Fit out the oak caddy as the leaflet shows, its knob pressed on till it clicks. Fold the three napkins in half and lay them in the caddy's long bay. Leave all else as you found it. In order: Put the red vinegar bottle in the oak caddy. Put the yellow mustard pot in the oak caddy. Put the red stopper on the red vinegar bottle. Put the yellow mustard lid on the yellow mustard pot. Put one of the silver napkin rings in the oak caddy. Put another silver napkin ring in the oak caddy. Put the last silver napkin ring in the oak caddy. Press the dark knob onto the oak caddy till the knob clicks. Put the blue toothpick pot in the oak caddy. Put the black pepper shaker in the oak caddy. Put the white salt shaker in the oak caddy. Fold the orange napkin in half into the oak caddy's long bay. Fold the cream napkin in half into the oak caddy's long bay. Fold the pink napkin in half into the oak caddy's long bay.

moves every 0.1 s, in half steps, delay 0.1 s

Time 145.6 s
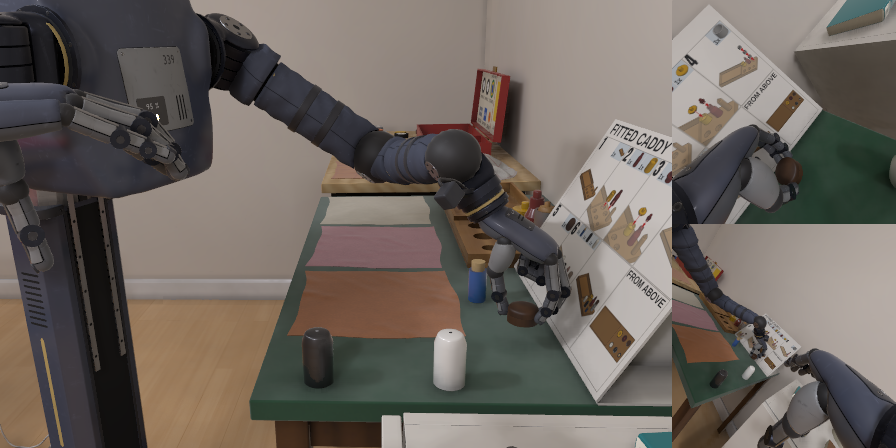C517 R456532360543587525575450544096t515488623i521606624m504606625r487607622l472604602e344504359 L560587432500600500408500538032t514478624i524432625m506431625r490458556l478458551e517553518

L501434534501496502500i497521493m500519492
L504448556500492500500
L508466571500490500500
L510480580501490502500
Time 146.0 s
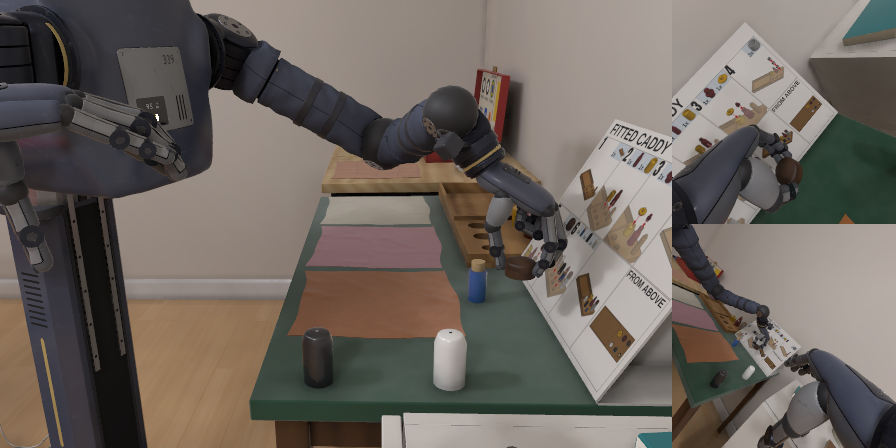C517 R456532360543587525575450544096t515488623i521606624m504606625r487607622l472604602e344504359 L561575441500600500406500535032t514478624i524431626m507431625r490457556l478459551e520549524

L511486582501490502500
L510486580500490500500
L510484580500490500500
L509486583500490500500e488482568
